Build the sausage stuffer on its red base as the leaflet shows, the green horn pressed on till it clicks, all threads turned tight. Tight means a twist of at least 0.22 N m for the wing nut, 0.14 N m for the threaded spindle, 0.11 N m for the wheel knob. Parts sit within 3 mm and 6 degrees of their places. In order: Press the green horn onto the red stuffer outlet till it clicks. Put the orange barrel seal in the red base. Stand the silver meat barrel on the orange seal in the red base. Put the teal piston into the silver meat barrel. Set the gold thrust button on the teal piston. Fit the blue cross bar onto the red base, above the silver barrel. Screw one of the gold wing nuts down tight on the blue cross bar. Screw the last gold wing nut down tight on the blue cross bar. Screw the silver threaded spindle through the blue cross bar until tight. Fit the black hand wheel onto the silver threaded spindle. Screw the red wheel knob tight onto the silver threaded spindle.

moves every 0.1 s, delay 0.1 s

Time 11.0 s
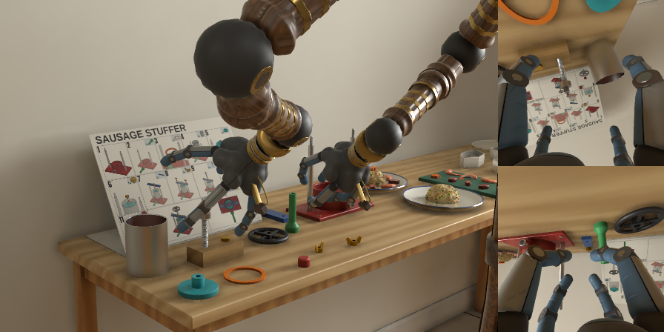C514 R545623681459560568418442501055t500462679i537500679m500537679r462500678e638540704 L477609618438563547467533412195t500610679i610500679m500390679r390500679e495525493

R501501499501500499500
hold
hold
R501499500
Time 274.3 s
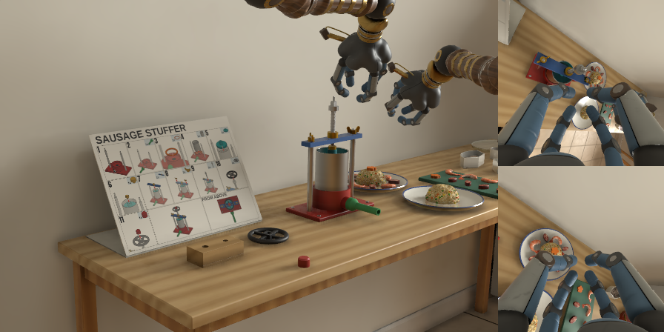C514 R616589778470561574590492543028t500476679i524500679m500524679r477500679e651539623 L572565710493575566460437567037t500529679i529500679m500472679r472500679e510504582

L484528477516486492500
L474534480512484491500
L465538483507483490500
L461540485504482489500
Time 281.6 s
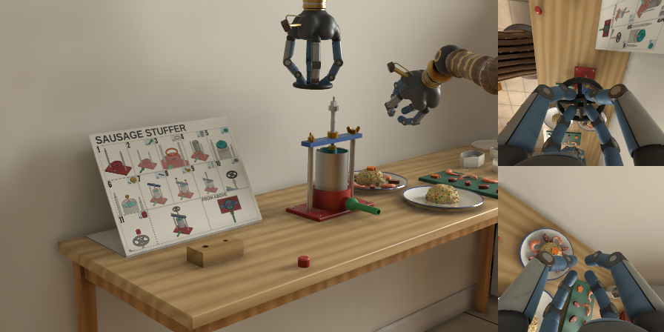C514 R616589778470561574590492543028t500476679i524500679m500524679r477500679e651539623 L546559710500600500400500501030t500524678i525499677m500474678r476500677e514489612

L533510543501503500500e530492545
L527508536502502500500
L518505523502502500500t500483491i474500485r525497486
L510504512
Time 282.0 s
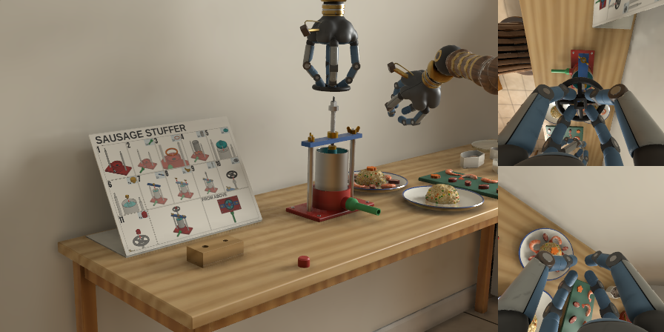C514 R616589779470561574590492543028t500476679i524500679m500524679r477500679e651539623 L559563727500600499400500506030t500524678i525500677m500474678r476500677e526486628

L504502506
L502500503
hold
L501500499
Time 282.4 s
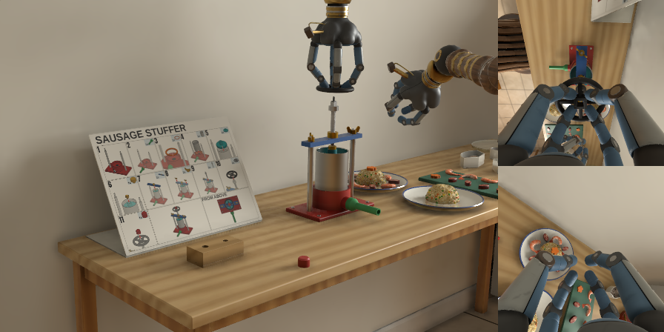C514 R616589778470561574590492543028t500476679i524500679m500524679r477500679e651539623 L560563729500600500400500506030t500524678i525500677m500474678r476500677e528486630

hold
hold
hold
hold
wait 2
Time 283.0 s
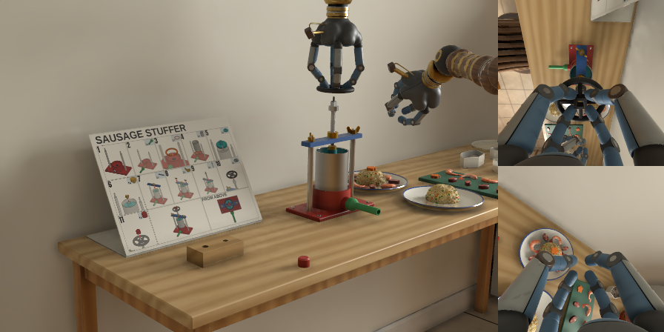C514 R616589778470561574590492543028t500476679i524500679m500524679r477500679e651539623 L560564729500600500400500506030t500524678i525500677m500474678r476500677e528486630

L499498497
hold
L500499498
hold
Li474498485m501528484
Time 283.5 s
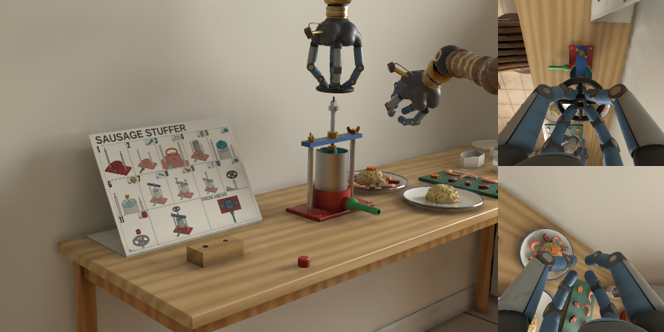C514 R616589778470561574590492543028t500476679i524500679m500524679r477500679e651539623 L560563729500600500400500506030t500524678i525500677m500474678r476500677e527486629

L499500498500501500500
L498503498500502499500
L498504499
L499502499500501499500
L500500498
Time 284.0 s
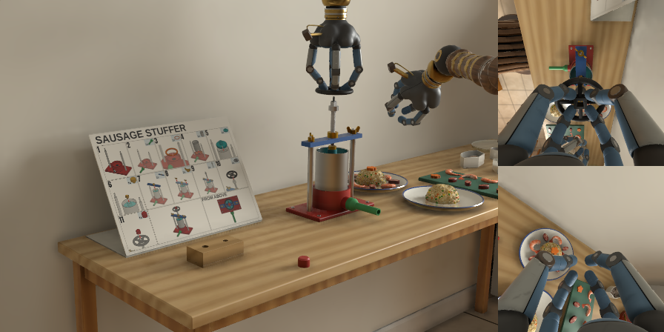C514 R616589778470561574590492543028t500476679i524500679m500524679r477500679e651539623 L559565729501600500400501507030t500524678i525500677m500474678r476500677e528487629

hold
hold
hold
L501503498
L501506498501500501500
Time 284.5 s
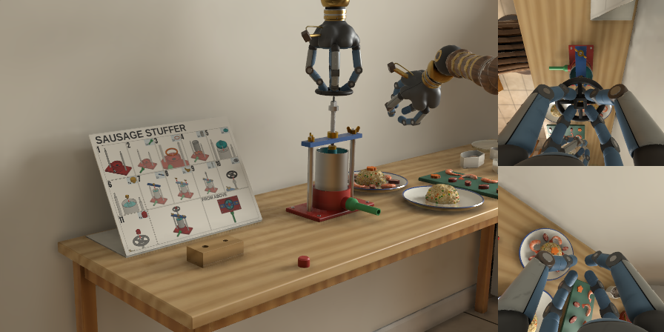C514 R616589778470561574590492543028t500476679i524500679m500524679r477500679e651539623 L559565729501600500400501508030t500524678i525500677m500474678r476500677e528487629

L500509498
L500510498
L500511498
L500511498
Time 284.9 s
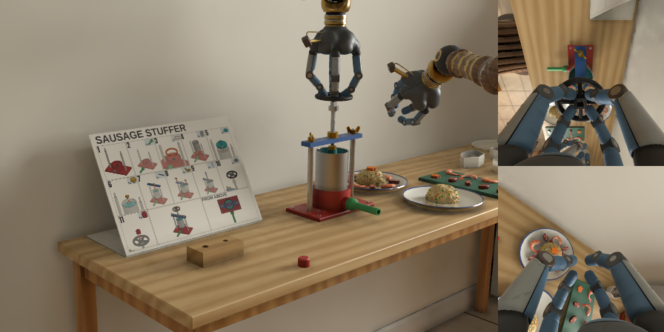C514 R616589778470561574590492543028t500476679i524500679m500524679r477500679e651539623 L559570729501600501400500508030t500524678i525500677m500474678r476500677e529489629

L500508498
L501504498
L500502498
hold
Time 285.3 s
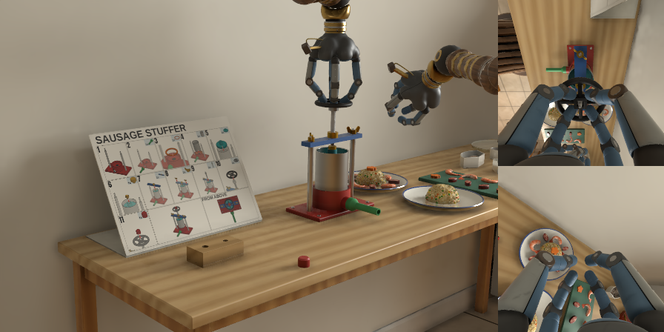C514 R616589778470561574590492543028t500476679i524500679m500524679r477500679e651539623 L559573729500600501400500508030t500524678i525500677m500474678r476500677e530490628

hold
Lt500492496i486499494m501515493r513498494
Lt500500499i499500500m500501500r501500500
Lt500501500i501500500m500499500r499500500
Lt500501500i501500500m500499500r499500500
Lt500502500i502500500m500498500r498500500
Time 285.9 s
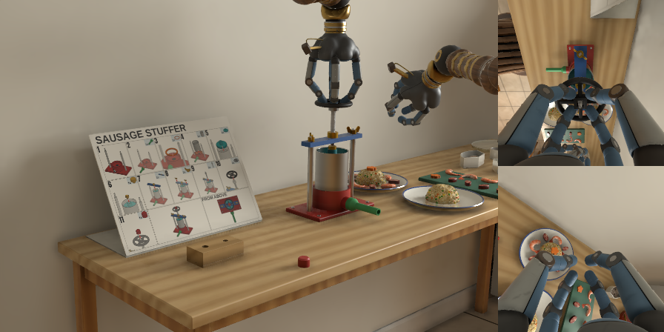C514 R616589778470561574590492543028t500476679i524500679m500524679r477500679e651539623 L559573729501600501400501508034t500526678i527500678m500472678r474500678e530490628

Lt500502500i503500500m500497500r497500500
Lt500507500i508500500m500492500r492500500
Lt500507500i511500501m500491500r490500501
Lt500508501i512501502m500490501r488500502
Lt500508502i513501503m500489502r488500503
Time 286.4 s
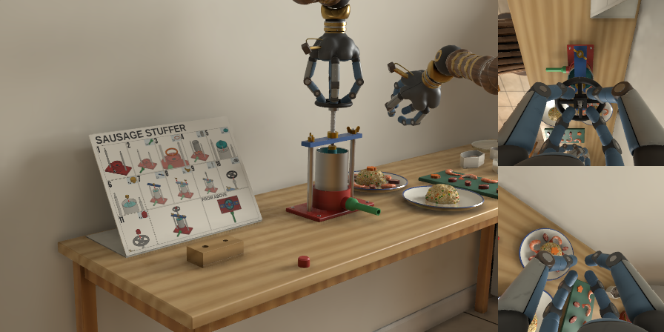C514 R616589778470561574590492543028t500476679i524500679m500524679r477500679e651539623 L559573729501600501400501508041t500530677i530500676m500469676r471500676e530490628

L500497498t500508503i512501504m500490504r487501504
L500488498t500507503i508500504m500493504r491500504
L500484498t500499500i499500500m500502500r502500500
L500485498t500488495i483500493m500517493r518500493e495492503
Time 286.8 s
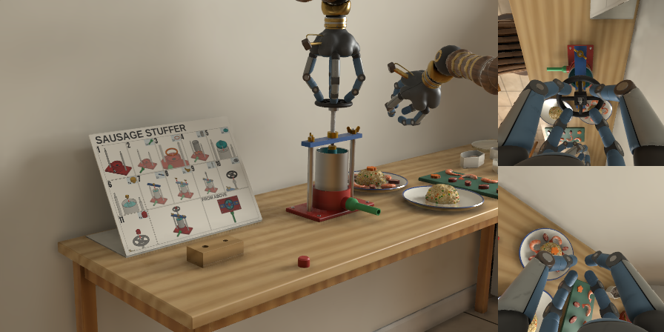C514 R616589778470561574590492543028t500476679i524500679m500524679r477500679e651539623 L559569729500600501400500508054t500536679i539500679m500462679r462500679e528489628

L500488498t500480491i472500487m500527487r528500487
L501492498t500502501i502500501m500498501r498500501
L501496498t500510505i511500506m500489506r488500506
hold
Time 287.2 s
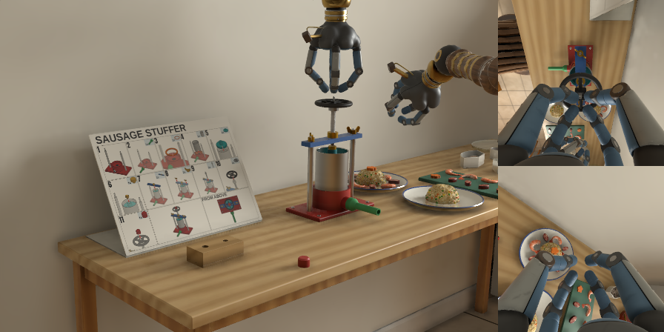C514 R616589778470561574590492543028t500476679i524500679m500524679r477500679e651539623 L559565728500600501400500508038t500530677i528500676m500472676r473500676e527487629

Lt500505502
L500499498
hold
hold
L498494489507500502500t500497500i498500500m500503500r503500500
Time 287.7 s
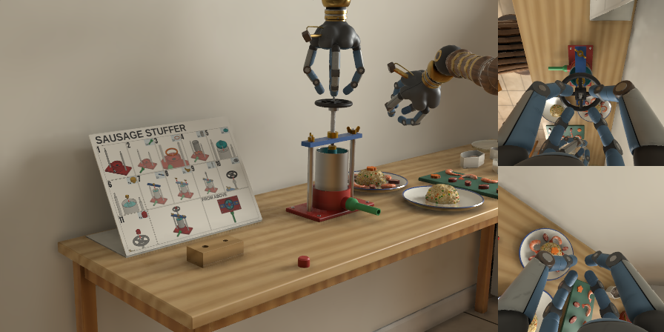C514 R616589778470561574590492543028t500476679i524500679m500524679r477500679e651539623 L559565728500600501400500508049t500534679i534500679m500466679r466500679e527487629

L496488479515500504500t500497499i496500499m500504499r504500499
L495484473520499505500t500499500i499500500m500501500r501500500
L494483470522499506500t500497499i496500499m500504499r504500499
L494482469523498507500t500500501i501500500m500500501r500500501e476516440
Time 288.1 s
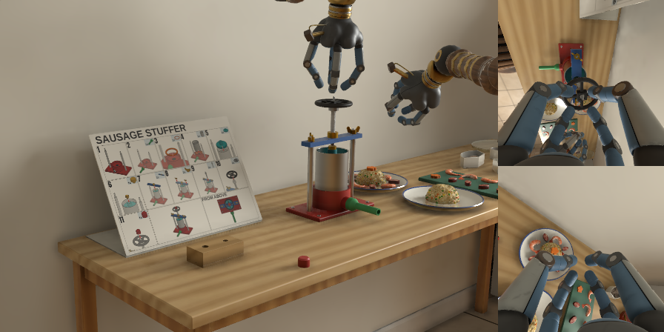C514 R616589778470561574590492543028t500476679i524500679m500524679r477500679e651539623 L556559719493596528401491506043t500532679i532500678m500469679r468500678e515496606

L495483469523498506500t500497499i496500498m500505498r505500498e479513440
L495484468522499506500t500500501i500500501m500499500r499500500
L494485467521499506500
L493485465519498506500t500501500m500498501r498500501
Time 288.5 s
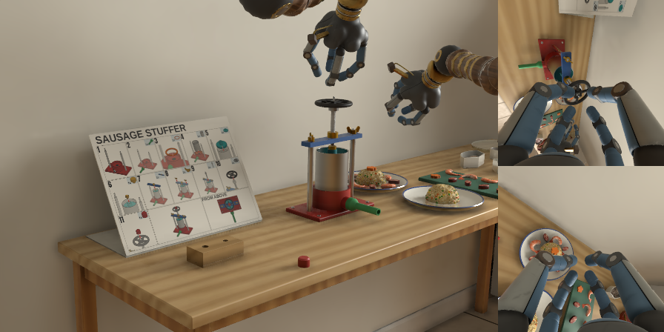C514 R616589778470561574590492543028t500476679i524500679m500524679r477500679e651540623 L553551707484580558402481499041t500531679i531500679m500470678r470500678e508503578

L492488461517498505500
L491490459515498505500
L489492451510496505500
L488496444505495504500
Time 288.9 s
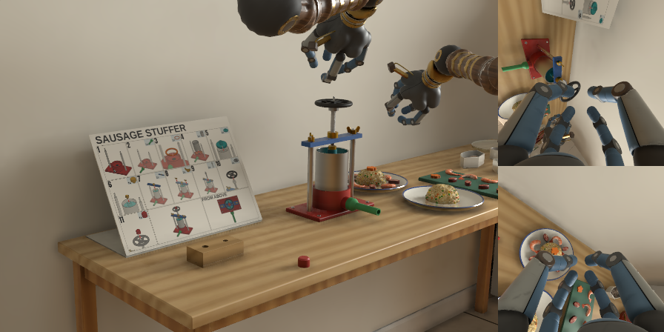C514 R616589778470561574590492543028t500476679i524500679m500524679r477500679e651540623 L549546689476563574404475490042t500531678i531500679m500469679r469500679e509507550

L486507442498495501500
L486520444493496499500
L487533451489497498500
L489543458487497496500
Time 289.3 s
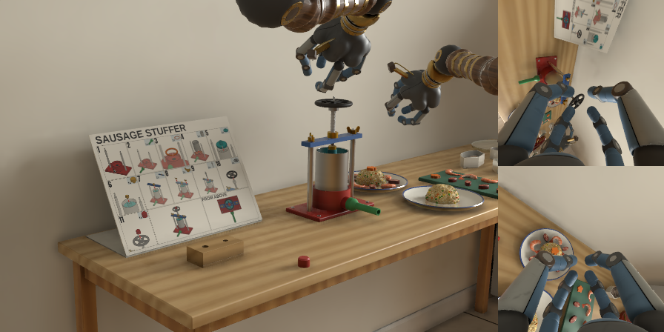C514 R616589778470561574590492543028t500476679i524500679m500524679r477500679e651540623 L543553665472568568404475486042t500531678i531500679m500469679r469500679e508501529

L490550465485498494500e496488487
L492553470484499493500e495491495
L493555472484499493500
L494555473485499493500
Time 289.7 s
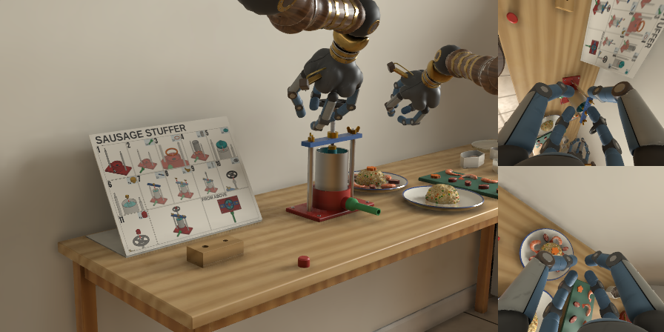C514 R616589778470561574590492543028t500476679i524500679m500524679r477500679e651540623 L539577650478583551402481488042t500531678i531500679m500469679r469500679e506497525

L494554473485500493500
L493553473485500493500e493496512
L493553474485499493500e495500514
L494554474485499493500e496502518
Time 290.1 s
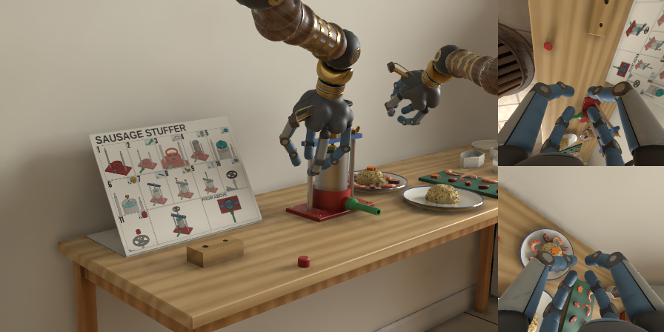C514 R615589778470561574590492543028t500476679i524500679m500524679r477500679e651540623 L535602638487594531401489491042t500531678i531500679m500469679r469500679e504496529

L494554474485499493500e496503521
L494553473485499494500e498505523
L494549476487500494500e499507524
L495543479488500495500e501508523
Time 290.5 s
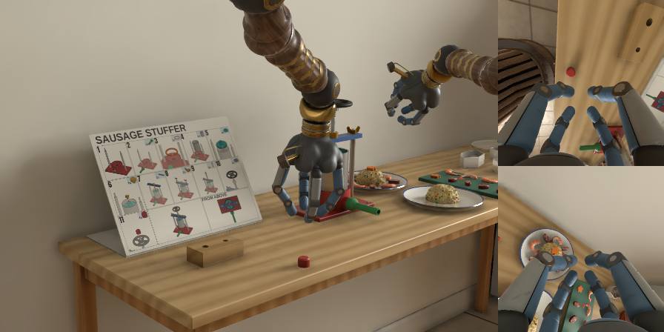C514 R616589778470561574590492543028t500476679i524500679m500524679r477500679e651539623 L532626626496599510400497491042t500531678i531500679m500469679r469500679e503498538

L497531484491499496500
L499518490495500498500
L500509495497500499500
L500505497
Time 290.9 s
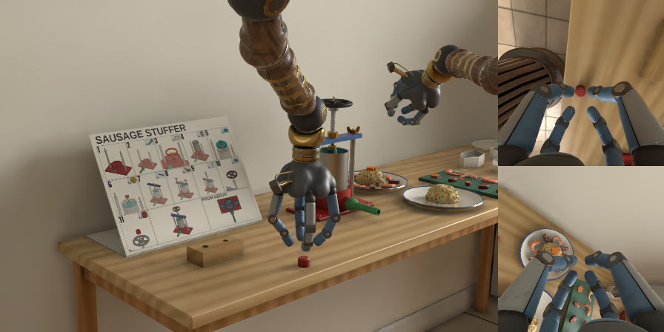C514 R616589778470561574590492543028t500476679i524500679m500524679r477500679e651539623 L531636620500600501400500491042t500531678i531500679m500469679r469500679e504501543

L501502499499500500500
hold
L501499500
hold
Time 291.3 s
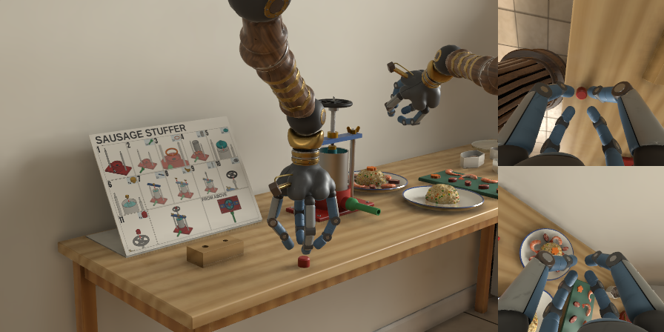C514 R616589778470561574590492543028t500476679i524500679m500524679r477500679e651539623 L531636620500600500400500491042t500531678i531500679m500469679r469500679e505501543

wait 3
L502500501
hold
L502499501
hold
hold
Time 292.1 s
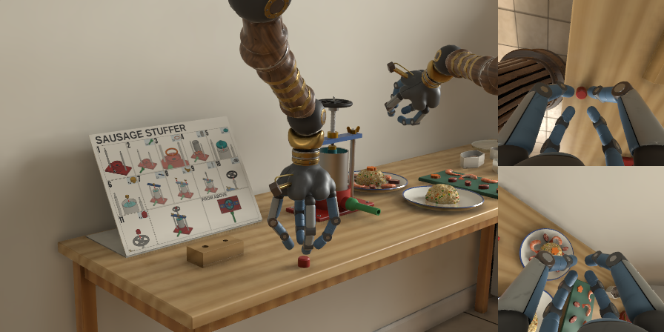C514 R616589778470561574590492543028t500476679i524500679m500524679r477500679e651539623 L531636621500600500400500491042t500531678i531500679m500469679r469500679e505501544

L501511500
L501521501
L502520501
L501514500
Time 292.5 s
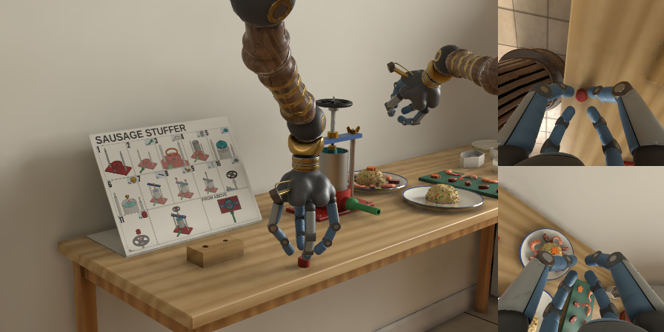C514 R616589778470561574590492543028t500476679i524500679m500524679r477500679e651539623 L531642621500600500400500491042t500531678i531500679m500469679r469500679e507505546

L501509499
L501505500
hold
L501500500
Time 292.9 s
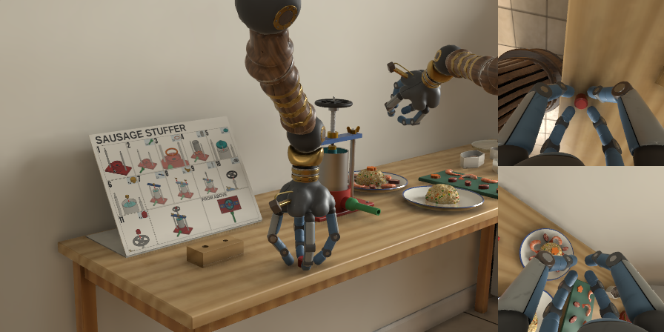C514 R616589778470561574590492543028t500476679i524500679m500524679r477500679e651539623 L531646621500600500400500491042t500531678i531500679m500469679r469500679e508506547

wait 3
Lt500496500i495500500m500505500r505500500
hold
Lt500496500i494500500m500505500r505500500
Lt500496500i494500499m500505500r505500500
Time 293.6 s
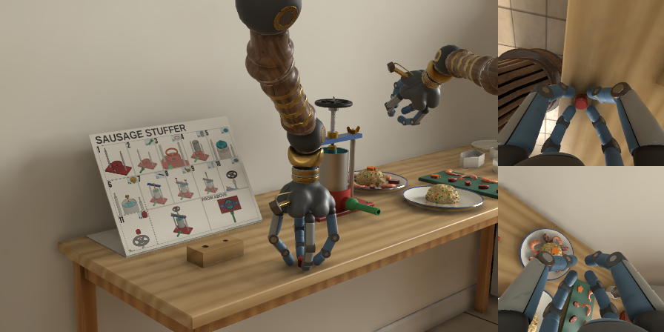C514 R616589778470561574590492543028t500476679i524500679m500524679r477500679e651539623 L531646621500600500400500491035t500528678i527500679m500473679r473500679e508506547

Lt500496500i494500499m500505500r505500500
Lt500496500i495500500m500505500r505500500
Lt500496500i496500500m500505500r505500500
Lt500496500i500499500m500506500r501500500
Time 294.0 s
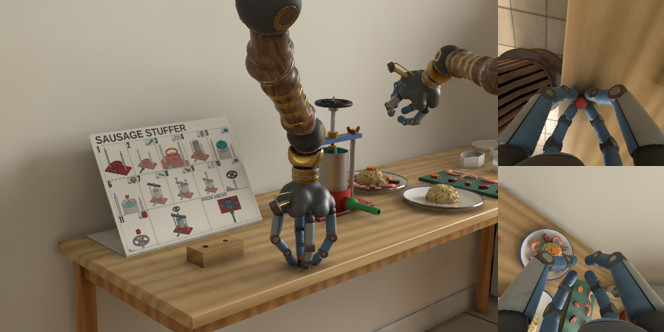C514 R616589778470561574590492543028t500476679i524500679m500524679r477500679e651539623 L531646621500600500400500491026t500523679i522501679m500478679r477500679e508506547

Lt500501500i499499499m500502499r502500499
Lt500494496i488499494m500512493r512500493
Lt500486492i477500487m500522486r523500487
Lt500480489i471500482m500528482r529500482
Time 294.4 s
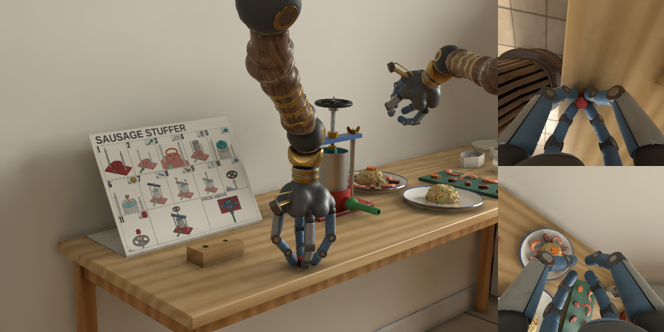C514 R616589778470561574590492543028t500476679i524500679m500524679r477500679e651539623 L531646621500600500400500491022t500522678i520500678m500480679r479500679e508506547

hold
Lm499526483
hold
hold
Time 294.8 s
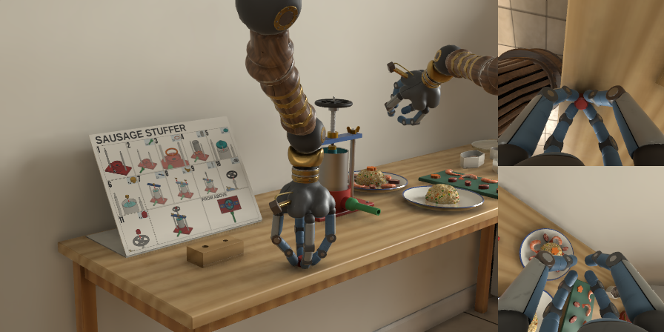C514 R616589778470561574590492543028t500476679i524500679m500524679r477500679e651539623 L531646621500600500400500491020t500521678i520501678m501481678r480500678e508506547

L501487501500499500500
L502473504500497500500
L504462512500492501500
L506456521500486500500
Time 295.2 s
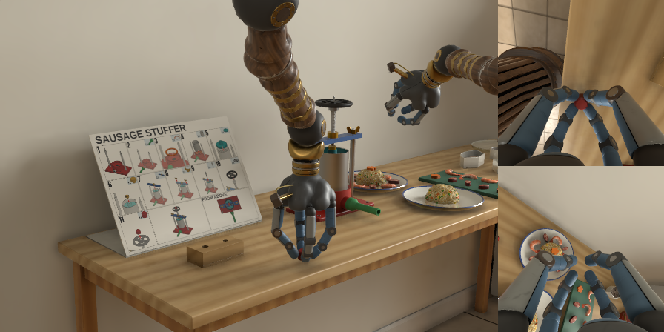C514 R616589778470561574590492543028t500476679i524500679m500524679r477500679e651539623 L532639622500600500401500487020t500521678i520501678m501481678r480500678e506503545

L508450527500482500500
L508447530500481500500
L509446532500480500500
L509446532499480500500
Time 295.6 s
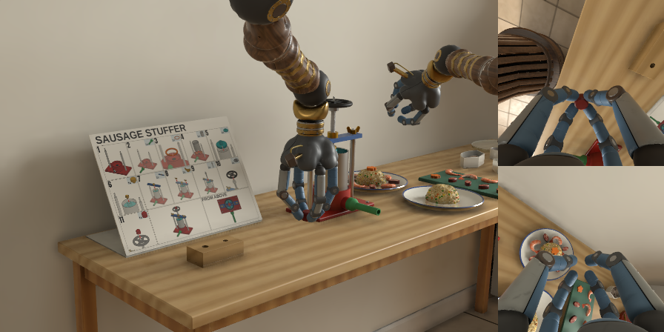C514 R616589778470561574590492543028t500476679i524500679m500524679r477500679e651539623 L535617634500600501408500462020t500521678i520501678m501481678r480500678e505502545

L509446531499480500500t500482489m498526484r527501484
L509446531500480500500
L509446532500480500500
L509446532500479500500
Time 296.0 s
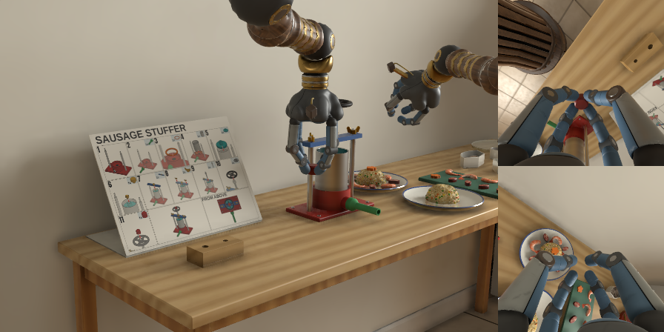C514 R616589778470561574590492543028t500476679i524500679m500524679r477500679e651539623 L538593648500600500423500436020t500521678i520501678m501481678r480500678e506503552

L510449533500476500500
L510453535500473500500
L510462534500471501500
L510471533500469501500
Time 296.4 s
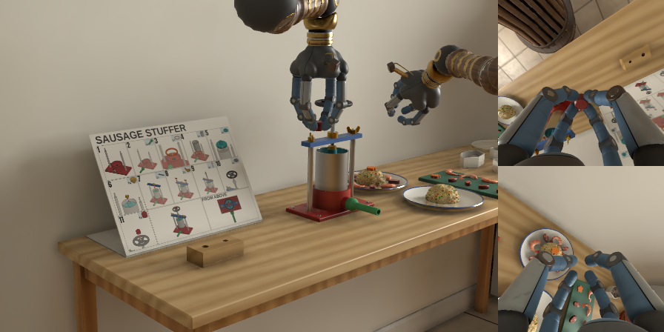C514 R616589778470561574590492543028t500476679i524500679m500524679r477500679e651539623 L542572662500600500453500412020t500521678i520501678m501481678r480500678e510507566

L509480531500468500500e514509534
L508486529500468500500e505497533
L508490528501468501500e504496531
L507493527501468501500e504496528
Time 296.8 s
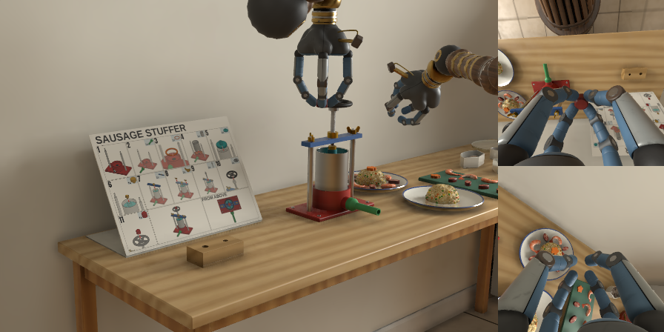C514 R616589778470561574590492543028t500476679i524500679m500524679r477500679e651539623 L546564676500600499499499400020t500521678i520501678m501481678r480500678e514508580

L508496525501468500500e504495526
L507496525501468500500e509499524
L507498525501468500500i472500483m497525485r526502484e515505523
L507500524501468500500e517507522
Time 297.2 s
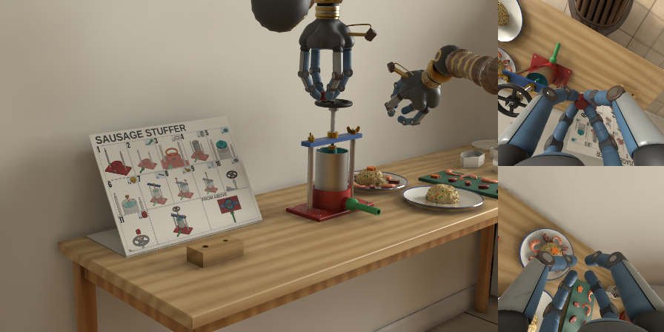C514 R616589778470561574590492543028t500476679i524500679m500524679r477500679e651539623 L549562688500600499547499412020t500521678i520501678m501481678r480500678e518508592

L507500524501469501500
L507499524501469501500
L507499524501468500500
L507499524501468501500e516501521
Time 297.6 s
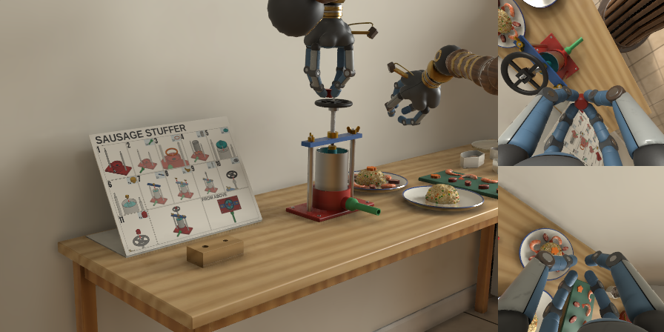C514 R616589778470561574590492543028t500476679i524500679m500524679r477500679e651539623 L552562699500600499583500444020t500521678i520500678m500481678r480500678e527511602

L507499523501469501500e514499522
L506499523501469501500e515498521
L506499523501468501500e516498521
L507499524502468501500e515496521
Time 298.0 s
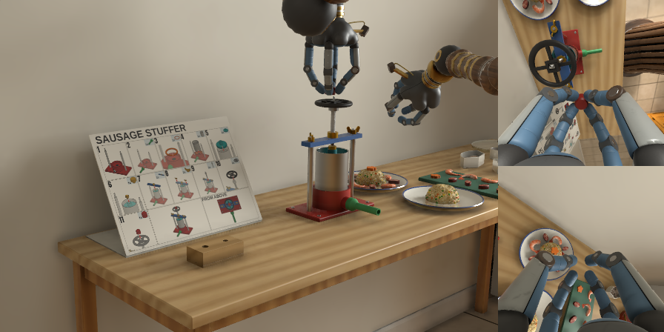C514 R616589778470561574590492543028t500476679i524500679m500524679r477500679e651539623 L555562710500600499599500489020t500521678i520500678m500481678r480500678e534510612

L507499524502468500500
L506499524501469500500t501481489i472501483
L506499523501470501500
L506498522502471501500
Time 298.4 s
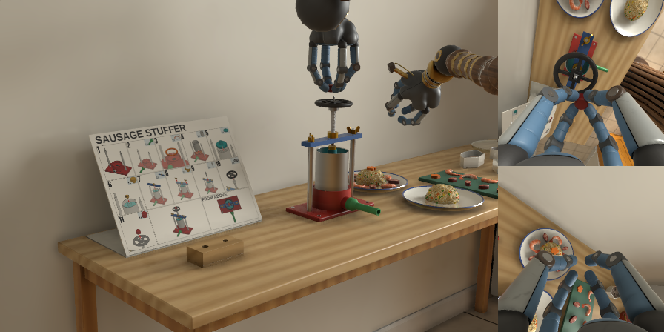C514 R616589778470561574590492543028t500476679i524500679m500524679r477500679e651539623 L558563721500600499593501537020t500521678i520501678m500481678r480500678e541507621

L504498516502478501500
L502499509501486500500e504494510
L501499504501492500500
L500498502501496500500
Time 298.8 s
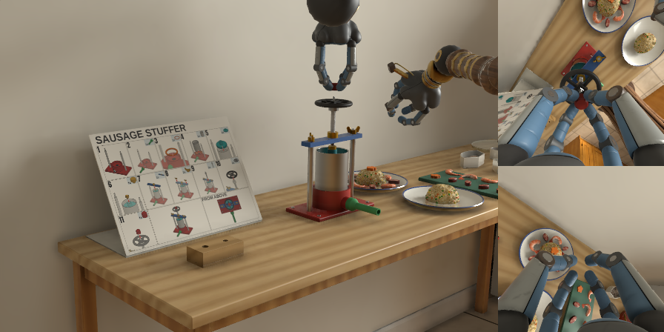C514 R616589778470561574590492543028t500476679i524500679m500524679r477500679e651539623 L559563728500600499578501563020t500521678i520501678m500481678r480500678e544505626

L501499500501498501500
hold
L501499499
hold
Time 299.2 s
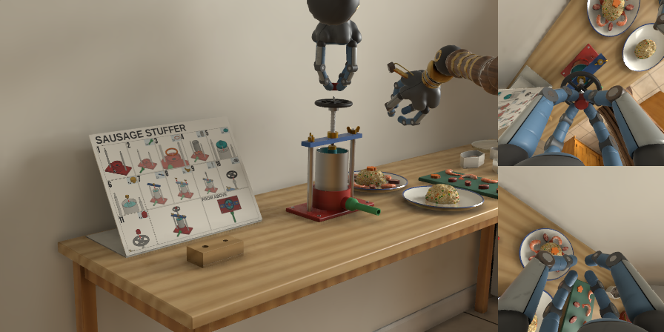C514 R616589778470561574590492543028t500476679i524500679m500524679r477500679e651539623 L560563729499600500576501565020t500521678i520501678m500481678r480500678e545505626

hold
Lt501481488i472502482m498525485
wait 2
L500499497
L499499496
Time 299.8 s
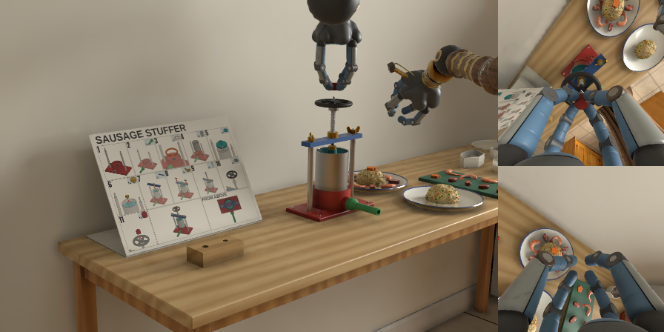C514 R616589778470561574590492543028t500476679i524500679m500524679r477500679e651539623 L560562729499600500576501565020t500521678i520501678m500481678r480500678e545506626

hold
hold
hold
L500503498501500499500
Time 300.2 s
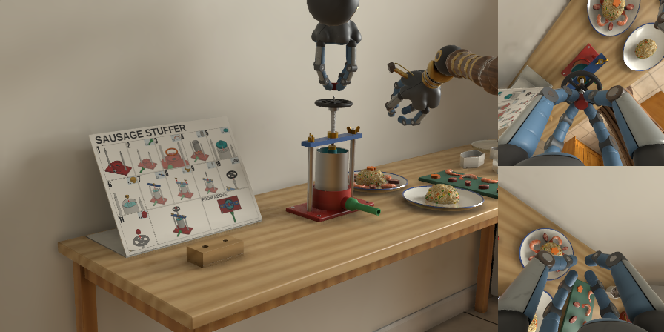C514 R616589778470561574590492543028t500476679i524500679m500524679r477500679e651539623 L559562728499600500576501565020t500521678i520501678m500481678r480500678e545506626

L500507498
L499506498501500500500
L499502498
L500500498
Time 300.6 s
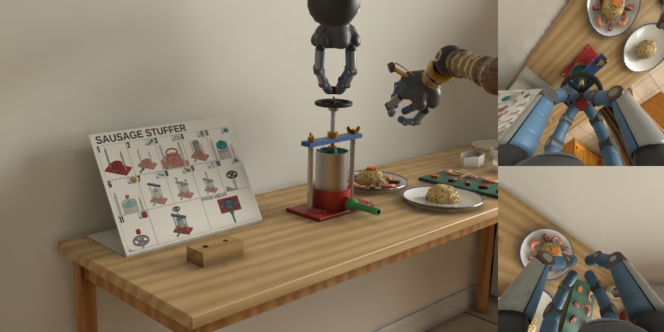C514 R616589778470561574590492543028t500476679i524500679m500524679r477500679e651539623 L559565728499600501576500565020t500521678i520501678m500481678r480500678e545507624

hold
hold
L501500498502500500500
L501502498503500501500
L501502498
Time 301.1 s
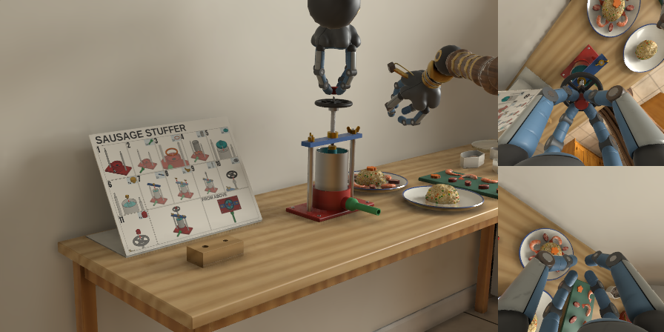C514 R616589778470561574590492543028t500476679i524500679m500524679r477500679e651539623 L559565728499600503576499565020t500521678i520501678m500481678r480500678e545508623

L501502499
L500501499
L499501498
L500501497
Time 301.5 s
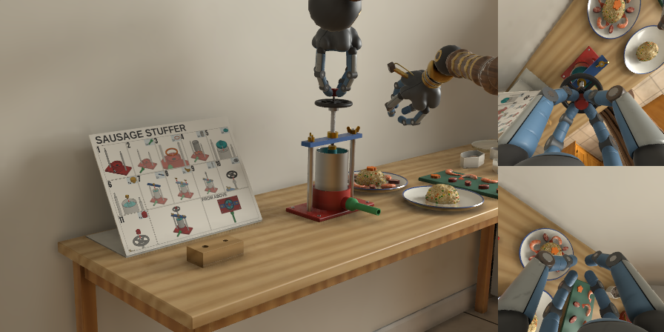C514 R616589778470561574590492543028t500476679i524500679m500524679r477500679e651539623 L559566728498600504576499565020t500521678i520501678m500481678r480500678e545509623

hold
L501500498
L501500499
L501501499
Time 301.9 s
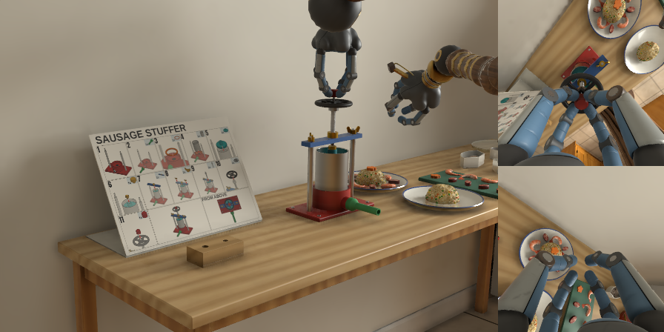C514 R616589778470561574590492543028t500476679i524500679m500524679r477500679e651539623 L559567728498600504576499565020t500521678i520501678m500481678r480500678e545509623

L500501499
L500502498
L500503498
L500502498
